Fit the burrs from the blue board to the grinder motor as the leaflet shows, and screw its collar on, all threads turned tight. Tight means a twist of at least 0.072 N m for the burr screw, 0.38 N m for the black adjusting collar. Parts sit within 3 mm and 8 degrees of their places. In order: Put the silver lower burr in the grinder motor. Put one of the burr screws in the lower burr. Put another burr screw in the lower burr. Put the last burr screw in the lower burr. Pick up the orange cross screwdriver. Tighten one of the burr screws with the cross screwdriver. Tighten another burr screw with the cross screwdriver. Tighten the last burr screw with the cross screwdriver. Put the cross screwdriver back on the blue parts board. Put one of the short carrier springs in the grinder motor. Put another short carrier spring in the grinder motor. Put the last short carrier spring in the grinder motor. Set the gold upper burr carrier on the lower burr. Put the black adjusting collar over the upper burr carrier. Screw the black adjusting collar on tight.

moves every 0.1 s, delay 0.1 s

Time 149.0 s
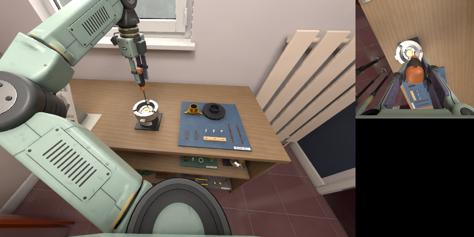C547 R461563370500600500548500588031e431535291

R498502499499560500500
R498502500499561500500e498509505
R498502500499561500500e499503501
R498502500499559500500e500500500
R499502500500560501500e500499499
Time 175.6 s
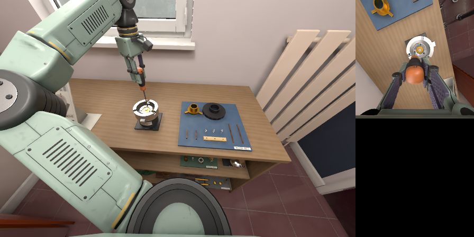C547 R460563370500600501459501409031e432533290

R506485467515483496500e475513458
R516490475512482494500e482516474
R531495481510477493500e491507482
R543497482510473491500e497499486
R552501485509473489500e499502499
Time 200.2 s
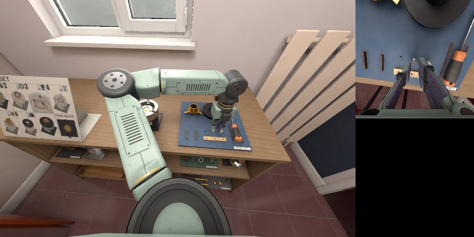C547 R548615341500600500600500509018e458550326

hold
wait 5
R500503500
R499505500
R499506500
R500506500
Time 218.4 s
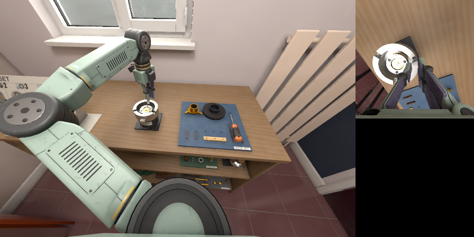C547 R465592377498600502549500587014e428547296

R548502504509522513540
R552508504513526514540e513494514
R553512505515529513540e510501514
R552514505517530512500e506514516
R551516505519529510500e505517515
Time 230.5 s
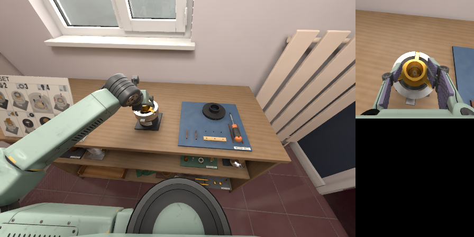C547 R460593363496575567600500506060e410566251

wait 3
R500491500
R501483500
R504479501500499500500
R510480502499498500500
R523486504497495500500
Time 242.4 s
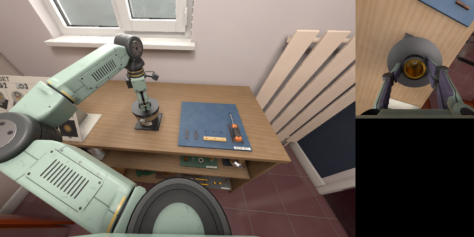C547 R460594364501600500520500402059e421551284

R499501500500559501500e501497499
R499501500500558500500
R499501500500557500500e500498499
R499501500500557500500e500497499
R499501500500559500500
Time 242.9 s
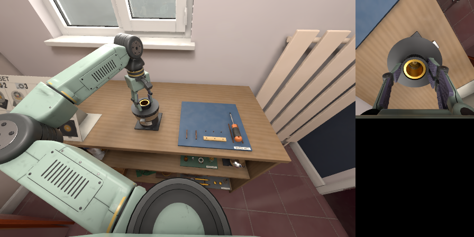C547 R460594364500600500423500437059e420552284

R499501501500559500500
R499501501500553500500
R499501501500534500500
R500501501500513500500
hold
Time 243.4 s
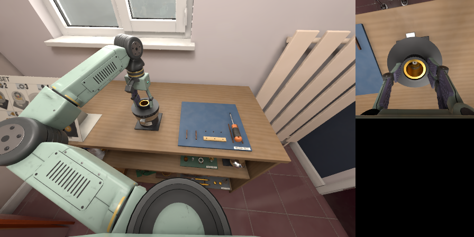C547 R460594364500600500403500526059e420557286

hold
R500501501500499500510
hold
hold
R500500500
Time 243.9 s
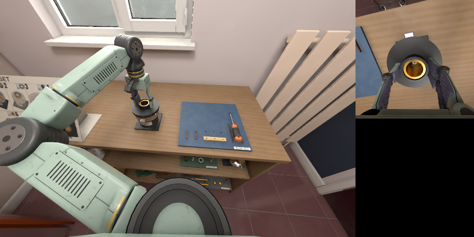C547 R460595364500600500404500528065e420557286

R500500500500496500500
R500500500500476500500
R500500500500453500500
R500500499500443501500
R500500499500441500500e503482494
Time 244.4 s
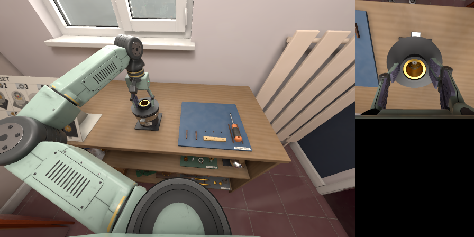C547 R460595364500600500400500492069e420555286

R500499500501440500500
R500499500500441500500
R500500500500441500500
R500500500501442500500
R500500500501441500500e502492497
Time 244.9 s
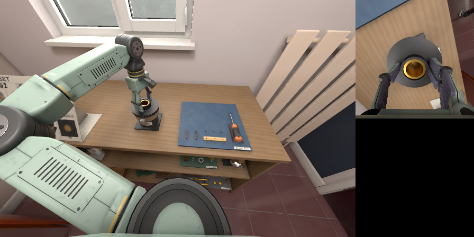C547 R460594364500600500462499407069e422545283

R500500500500440500500e501497499
R500500500500441500500e500500500
R500499500500441500500e500499499
R501500500501441500500e500500500
R500500500501441500500e499502500
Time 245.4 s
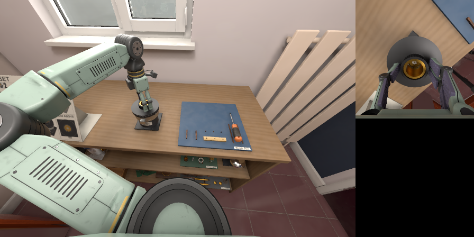C547 R460594364500600500567500426069e423543282

R500500500500442500500
R500500500500440500500e500500500
R500500500500441500500e499502499
R500500501500442500500e499504501
R500499501500440500500
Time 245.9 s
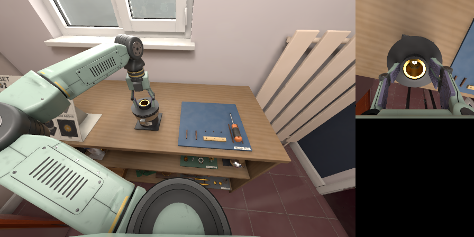C547 R460594364500600500597500526069e423543282

R500500500501442500500e499501500
R500500500501442500500e499501499
R500501500500446500500e498506501
R500500500500465500500
R500500500500486500479e499505503
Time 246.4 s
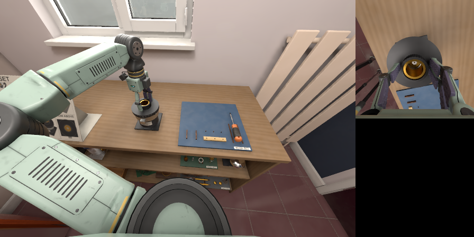C547 R460594364500600500522500597069e423543282

hold
hold
R500500500
hold
hold
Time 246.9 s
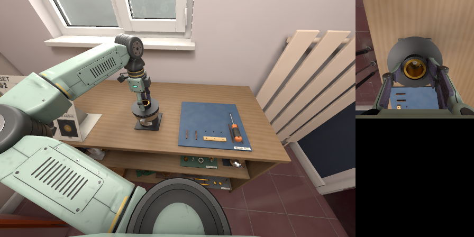C547 R460594364500600500510500600059e422544283

R500500501500505500500
R500500501500525500500
R500500501500547500500
R500500500500558500500
R500500500500561500500
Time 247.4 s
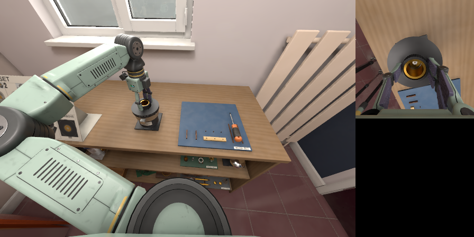C547 R460594364500600500544500590058e421547283

R501500500499560500500e498510503
R501500500499559500500e500502501
R501500500499559500500
R500500500499559500500e501498501
R500500500500559500500e500498499
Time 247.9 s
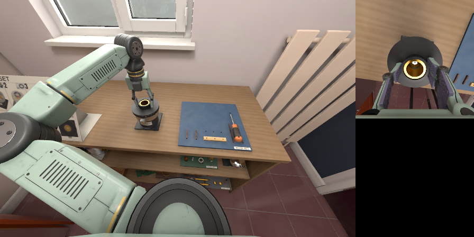C547 R460594364500600500600500498058e420552285

R500500499500560500500e500501501
R500500499500559500500e501497500
R500500499500560500500
R500500499500560500500e501498501
R500500499500559500500e501497500
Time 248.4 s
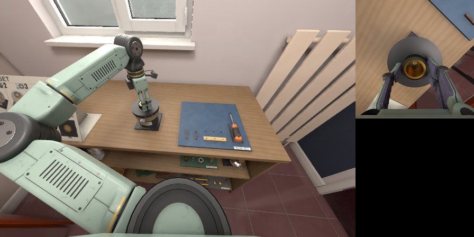C547 R460594364500600500542500409058e420552284

R500500499500560501500
R500500499500559501500e500500500
R499500499500560500500e500498499
R499500500499559500500e500501501
R499500500499560500500e501497500
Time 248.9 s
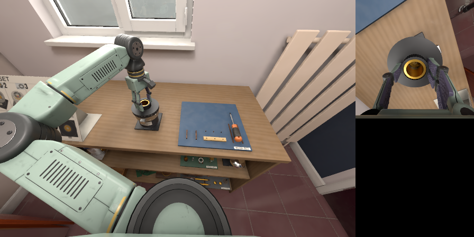C547 R460594364500600500437500422058e420552284

R499500500500555500500
R499500500500534501500
R499500500500513501500
hold
hold
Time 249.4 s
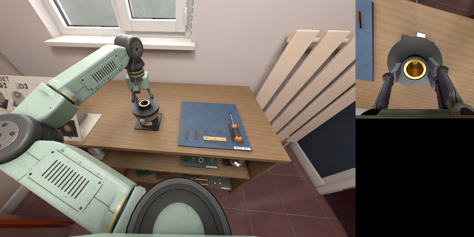C547 R460594364500600500401500487058e420553285

R499500500500500501510
hold
hold
hold
R501500500500496500500
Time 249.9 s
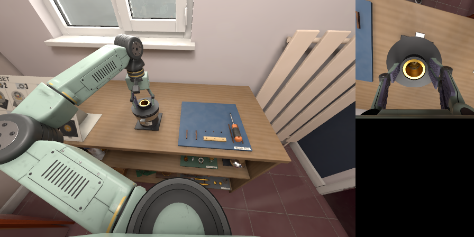C547 R459594364500600500401500487068e420553285

R500500500500477500500
R500500500500457500500
R500500500500448500500
R500500500501447500500
R500500500501445500500e504482494
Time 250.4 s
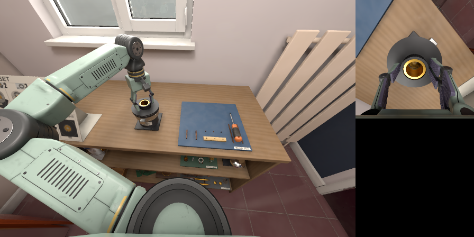C547 R460594364500600500427500431068e421549284

R500500500500445500500
R500500500500445500500e503491498
R500500500500445500500e500499499
R500500500501446500500e500499498
R501500500501447500500e499502499
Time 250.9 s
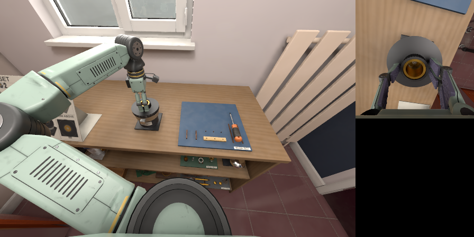C547 R460595364500600500521500402068e423543282

R501500500500446500500
R500500500500446500500e499502501
R500499500500446500500
R500500500501446500500e499502500
R500500500501446500500e499503500
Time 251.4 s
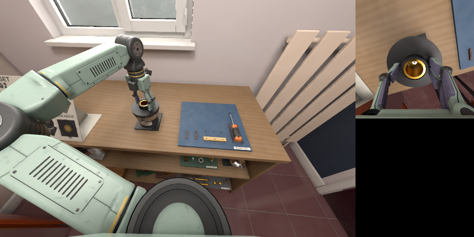C547 R460595364500600500594500467068e423543282

R500501500500446499500e500500499
R500500501500446500500e500501501
R500500500500446500500
R500500500500446500500e500502502
R500499500500446500500e500501500
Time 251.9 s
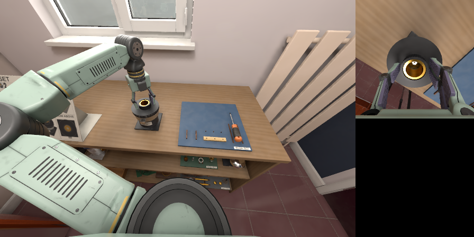C547 R460595364500600500578500563068e423543282

R500500500500445500500e501497499
R500500500500449500500e499502500
R500500500500468500500
R500501500500489500479
hold
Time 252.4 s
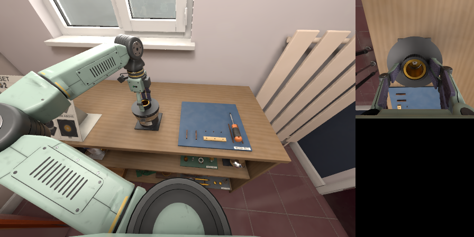C547 R460594364500600500509500600068e423543282

hold
R500500500500500500500
hold
hold
R500500500500504500500
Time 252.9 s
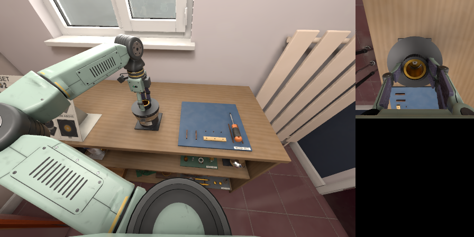C547 R460594364500600500509500600059e422543282

R500500500500525500500
R500500500500547500500
R500500500500558500500
R500500500500559500500
R500500500500559500500
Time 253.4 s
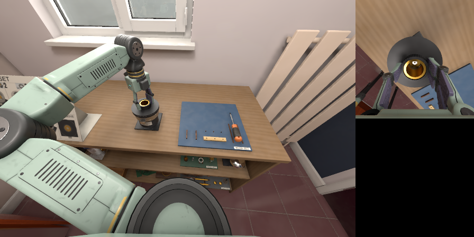C547 R460595364500600500571500570058e421548283

R500500500500560500500e499509504
R500500500500559500500e500502502
R500500500500560500500
R500500500500560500500e501497500
R500500500500559501500
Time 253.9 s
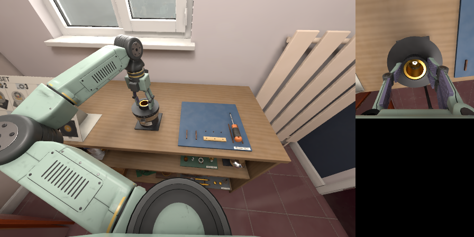C547 R460595364501600500594500467058e420553285

R500500500500559501500e501499501
R500500500500559501500e501495499
R500500500500560500500
R500500500500560500500e500498499
R500500499500559500500e501497500
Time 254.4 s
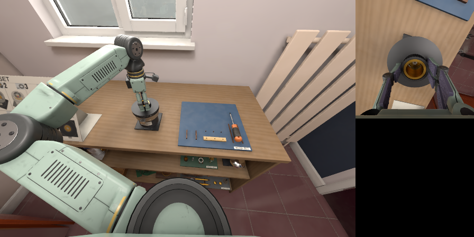C547 R460595364500600500512500401058e420552285

R500500499500560500500e500501500
R500500499500560500500e500498499
R500500500500560500500
R500500500500560500500e500502501
R499500500500556500500e501497499
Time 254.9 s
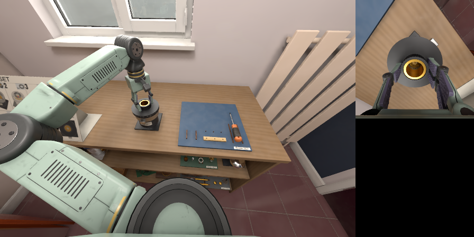C547 R460595364500600500416500446058e420552285

R499500500500535500500
hold
R499500500500502500500
hold
hold
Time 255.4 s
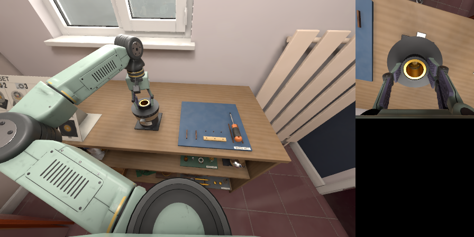C547 R460595364500600500401500486058e420552284

R499500500500500500510
hold
hold
hold
R501500500500496500500
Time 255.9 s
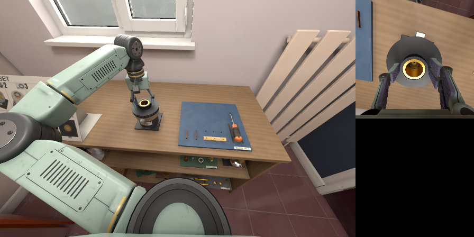C547 R459595364500600500401500486069e420552284

R501500500500477500500
R500500500500457500500
R500500500500447501500
R500500499500446500500e504482495
R500500500501445500500
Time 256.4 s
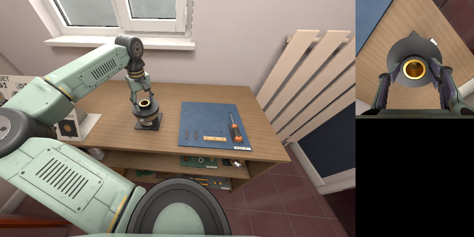C547 R460595364500600499428499430069e421548284

R500500500501445500500
R500500500500446500500e501498499
R500500500500447500500
R500500500500446500500e499504501
R501499500500445500500
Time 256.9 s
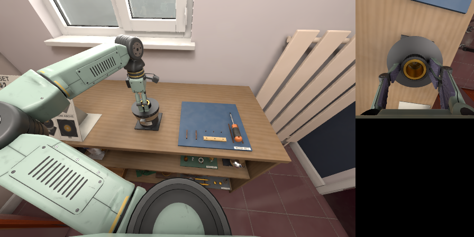C547 R460595364500600500522500402069e423542282

R501500500501445500500e499502500
R500500500501445500500e499502500
R500501500500446499500e500499499
R500500500500446500500e500501501
R500500500500447500500
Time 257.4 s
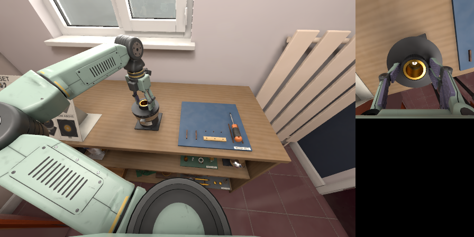C547 R460595364500600500595500468069e423542282

R500500500500446500500e499503501
R499499500500445500500
R500500500500446500500e499502500
R500500500500445500500e500501501
R500501500500446500500e500500500
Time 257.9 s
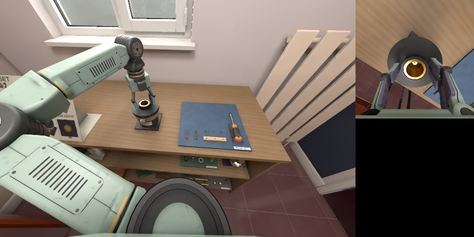C547 R460595364500600500577500564069e423543282

R500500500500446500500e500502501
R500500500500450500500
R500500500500468500500
R500499500500488500479
R500500500
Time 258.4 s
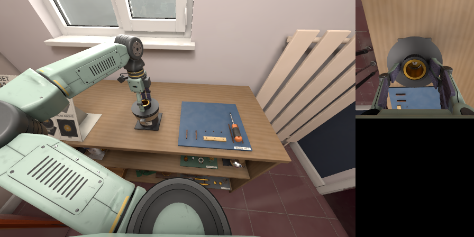C547 R460595364500600500509500600069e423541282

hold
hold
hold
hold
R500500500500504500500
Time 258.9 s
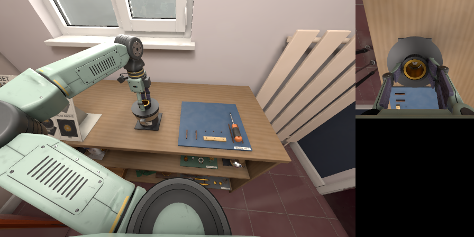C547 R460595364500600500509500600059e423541281

R500500500500525500500
R500500500500547500500e494517504
R500500500500557500500
R500500500500559500500
R500500500500559500500
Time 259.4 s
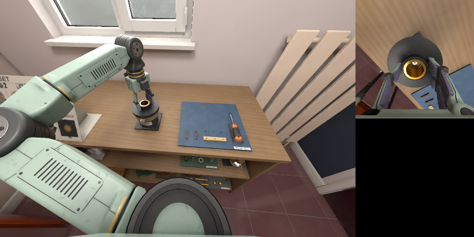C547 R460595364500600500571500571058e421547283

R500500500500559500500
R500500500500560500500e500503502
R500500500500559500500
R500500500500560500500e499506502
R500500500500559500500e501497500
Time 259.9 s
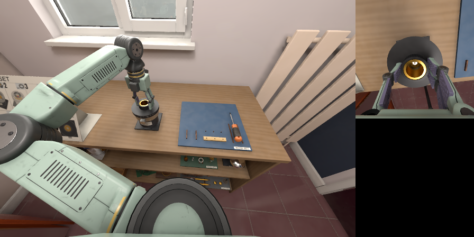C547 R460595364500600500595500468058e420552284

R500500500500560500500
R500500500499560500500e501498501
R500500500499561500500e501496500
R500500499500559500500
R500500499500558500500e500498499
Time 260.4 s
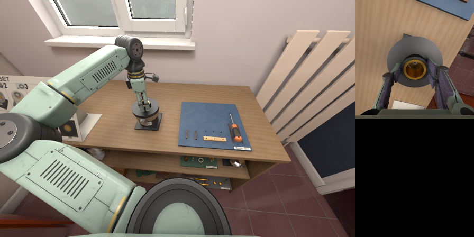C547 R460595364500600500512500401058e420552284

R500500499500560500500
R500500500500561500500e500499499
R499500500500560500500e501496499
R499500500500559501500
R499500500500556501500
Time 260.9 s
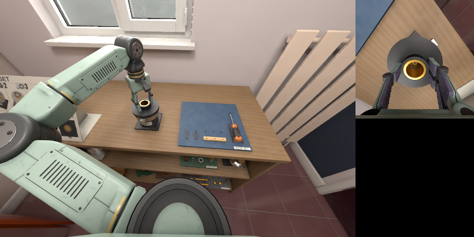C547 R460595364500600500417500444059e420552284

R499500501500537500500
R499500501500515501500
hold
hold
R499500500499502500513
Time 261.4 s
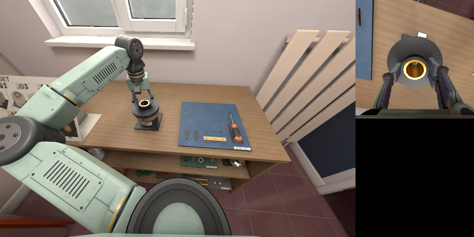C547 R460595364500600500401500483058e420555285

hold
hold
hold
R501498500
R501491500
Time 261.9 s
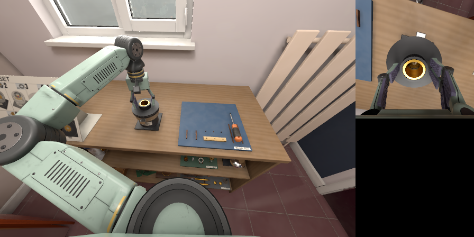C547 R459595364500600500401500485072e420555286

R500482499501499500503
R501476497505494500500
R502475494509488499507
R504476490514481499500
R505477486518475498506
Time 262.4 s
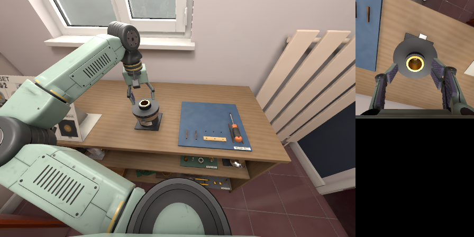C547 R460584362500600509404503473080e420551282

R506478485521471498500
R506478485522470498505
R505479485521472498500
R505479485520473497503
R504484488515478497500
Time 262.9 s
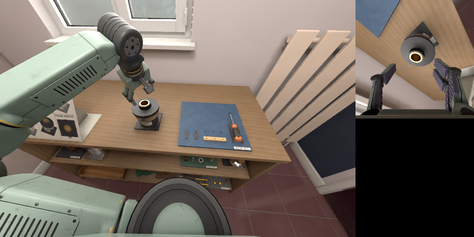C547 R463573354488589544430524433089e416545261

R503490493510485498500
R501496497505493499500
R500498499
hold
hold
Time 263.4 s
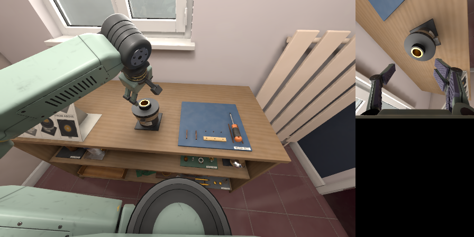C547 R464568351481583553445536425090e417541254

hold
hold
hold
hold
hold
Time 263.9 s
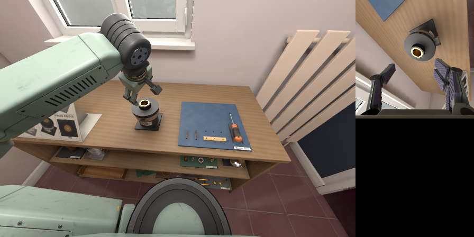C547 R464568351481583553444535425090e417541254

hold
hold
hold
hold
hold
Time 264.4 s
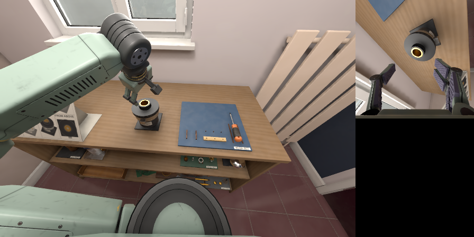C547 R464568351481583553444535425090e417541254

done
